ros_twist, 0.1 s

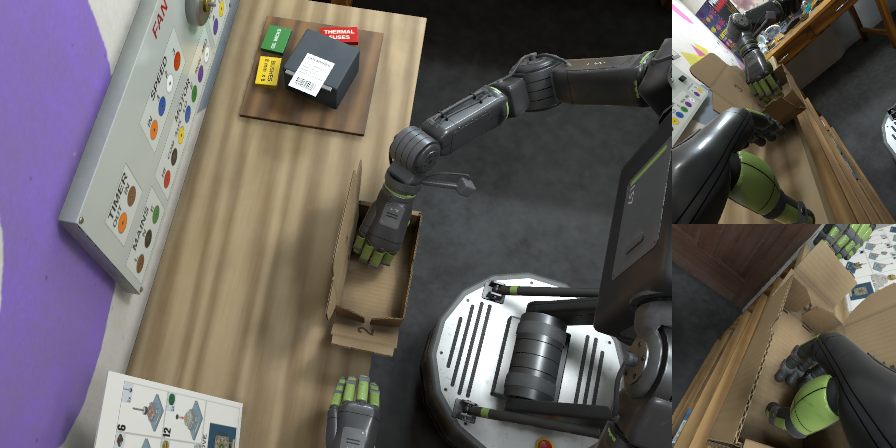R 426 29 818, 11 0 -99, 1 100 0, 26, tips 15 26 124, 21 64 124, 4 69 125, -13 70 121, -28 72 109. L 372 343 868, 6 -28 -96, -12 95 -29, 92, tips 15 6 125, 21 -100 125, 4 -101 125, -12 -102 122, -28 -102 104. Base. Camera 378 484 1973, 12 -38 -92, -95 -31 1

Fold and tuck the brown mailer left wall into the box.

right_twist: {linear: {x: 0.000, y: 0.000, z: 0.000}, angular: {x: 0.00, y: 0.00, z: 0.00}}
right_gripper: {position: 0.026}
right_thumb: {thumb_x: 0.000, thumb_y: 0.000, thumb_z: 0.000}
right_index: {index_x: 0.000, index_y: 0.011, index_z: 0.012}
right_middle: {middle_x: 0.000, middle_y: 0.000, middle_z: 0.000}
right_ring: {ring_x: 0.000, ring_y: 0.000, ring_z: 0.000}
right_little: {little_x: 0.000, little_y: 0.000, little_z: 0.000}
left_twist: {linear: {x: 0.028, y: -0.181, z: 0.014}, angular: {x: -0.24, y: -0.11, z: 0.00}}
left_gripper: {position: 0.082}
left_thumb: {thumb_x: 0.007, thumb_y: -0.072, thumb_z: 0.012}
left_index: {index_x: -0.010, index_y: 0.020, index_z: 0.013}
left_middle: {middle_x: 0.000, middle_y: 0.020, middle_z: 0.001}
left_ring: {ring_x: 0.000, ring_y: 0.000, ring_z: 0.000}
left_little: {little_x: 0.002, little_y: 0.019, little_z: 0.005}
cmd_vel: {linear: {x: 0.000, y: 0.000}, angular: {z: 0.00}}
